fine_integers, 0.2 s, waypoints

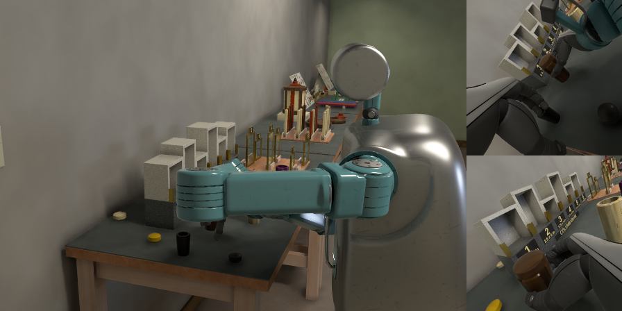R 537 -154 82, 88 28 -39, 30 -95 -1, 44, tips 15 17 124, 21 76 125, 4 77 125. L 478 13 104, 19 -4 -98, -66 74 -16, 59, tips 15 -9 124, 21 -84 125, 4 -84 125. Base. Camera 45 1150 612, 30 -92 -25, -95 -32 1
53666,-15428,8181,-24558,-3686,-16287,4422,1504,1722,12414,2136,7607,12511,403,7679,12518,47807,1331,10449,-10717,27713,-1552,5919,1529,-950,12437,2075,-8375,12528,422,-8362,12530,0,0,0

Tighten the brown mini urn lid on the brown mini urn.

51547,-13606,6880,-23931,-4884,-15866,2978,1619,3290,12141,2106,6677,12385,415,7069,12396,48607,-3512,11540,-13164,27024,-1498,5898,1516,-1018,12436,2076,-8356,12527,422,-8342,12527,0,-22,0
